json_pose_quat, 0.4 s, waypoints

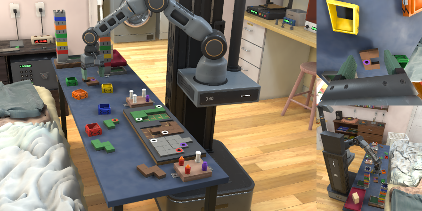R -127 -515 53, 0 0 -100, 26 -97 0, 72. Base. Camera 1619 -698 707, -87 25 -42, 26 96 3
{"arm": {"position": [-0.127, -0.515, 0.053], "rotation": [0.001, -0.991, -0.132, 0.001], "gripper": 0.072}, "base": [0.000, 0.000, 0.000]}

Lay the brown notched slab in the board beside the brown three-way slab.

{"arm": {"position": [-0.127, -0.514, 0.030], "rotation": [0.000, -0.992, -0.128, 0.001]}}
